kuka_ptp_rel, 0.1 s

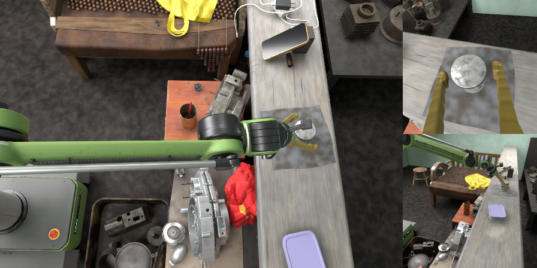R joints -7 61 104 19 47 153, 1183 196 798, 63 31 -71, 45 -89 0, 96. Torso joints 38. Camera 874 -123 1648, 0 34 -94, 100 1 1

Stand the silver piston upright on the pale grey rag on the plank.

PTP_REL {A1 0.10, A2 -1.10, A3 0.39, A4 0.10, A5 0.01, A6 -0.14}
